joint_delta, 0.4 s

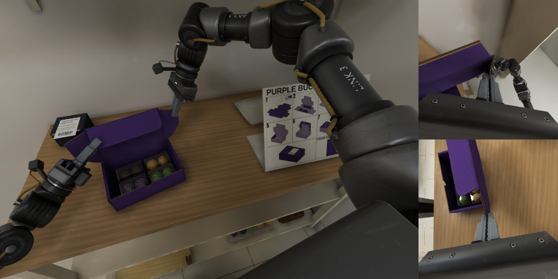R joints 108 19 -114 69 -59 38 -126, 642 -130 188, -3 40 -92, 100 9 1, 2. L joints 47 46 -78 103 27 17 -63, 581 113 196, 50 -80 33, -61 -6 79, 2. Torso joints 747. Base. Head -24 46. Camera 124 -32 584, 64 -28 -72, -40 -91 0

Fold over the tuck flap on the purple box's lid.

R499501500499500504499498 L509520509551464424568526 B500500500 E501500
